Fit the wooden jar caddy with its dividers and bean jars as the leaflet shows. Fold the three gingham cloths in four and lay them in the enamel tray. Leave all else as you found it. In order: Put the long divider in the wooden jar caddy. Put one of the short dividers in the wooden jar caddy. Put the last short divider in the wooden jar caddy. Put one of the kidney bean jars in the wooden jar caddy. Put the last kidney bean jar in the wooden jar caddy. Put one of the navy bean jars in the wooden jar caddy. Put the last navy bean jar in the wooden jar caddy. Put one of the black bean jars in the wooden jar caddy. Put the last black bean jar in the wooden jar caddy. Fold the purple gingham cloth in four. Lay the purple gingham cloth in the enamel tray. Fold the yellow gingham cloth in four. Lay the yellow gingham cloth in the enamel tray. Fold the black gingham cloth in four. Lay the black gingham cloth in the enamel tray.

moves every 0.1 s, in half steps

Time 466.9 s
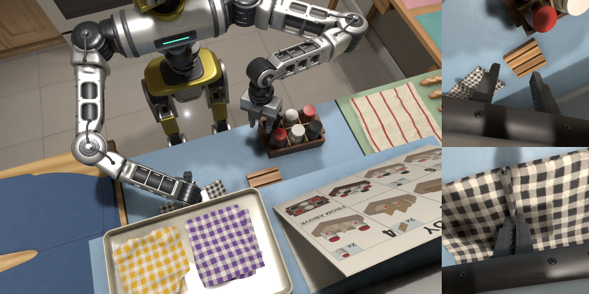C567 R467756297500600500591500541004e406673322 L522705350507597477587483454045e581657398

R500492500
R500484500
R500482500
R500484500
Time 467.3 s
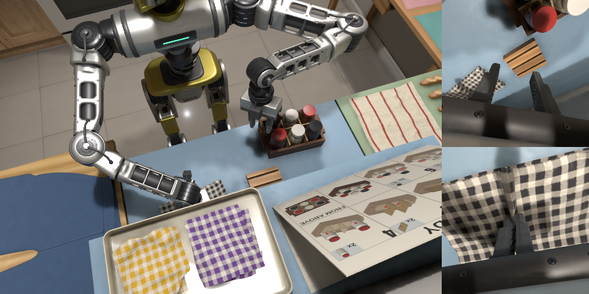C567 R467754297500600500591500541004e405671322 L522705350507597477587483454045e581657398

R500490500
hold
hold
hold
R500492500
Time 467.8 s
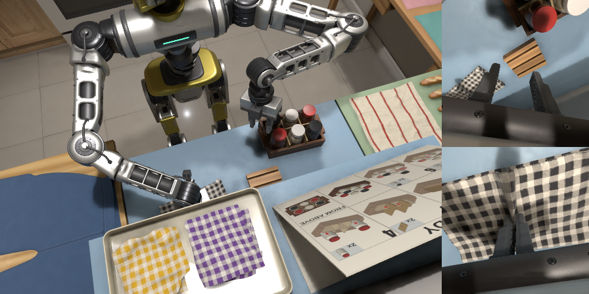C567 R467752297500600500591500541004e405671321 L522705350507597477587483454045e581657398

R500480500
R500468500
R500458502
R500450502
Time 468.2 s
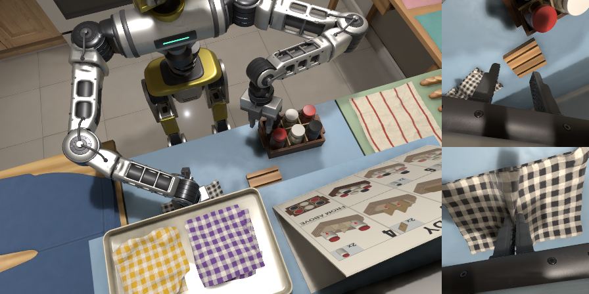C567 R467746297500600500591500541004e403667321 L522705350507597477587483454045e581657398

R500446502
R500444502
R499444504
R498444508500496500500
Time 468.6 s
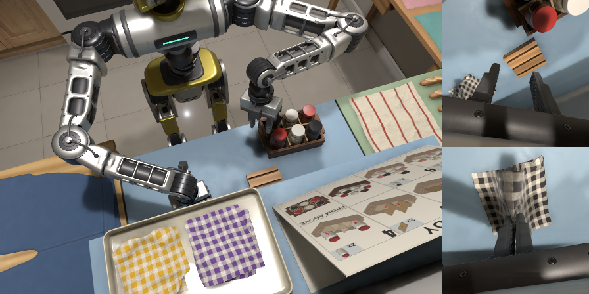C567 R467733297500600500591500541004e401661320 L522705350507597477587483454045e581657398

R497446514498494498500
R497450522497492497500
R496454526494488499500
R496456528494484499500
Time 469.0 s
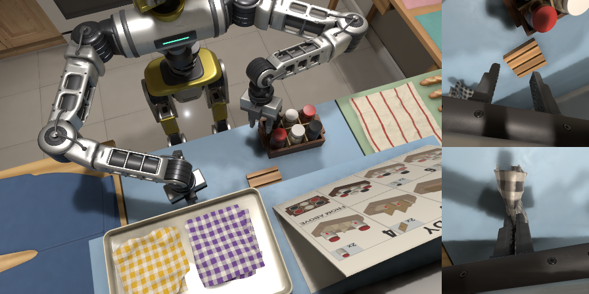C567 R467722302501600496588500547004e396655320 L522705350506597477587483454045e581657398

R495460530494484499500
R498462528494480499500
R498462528494476501500
R500460529494476501500
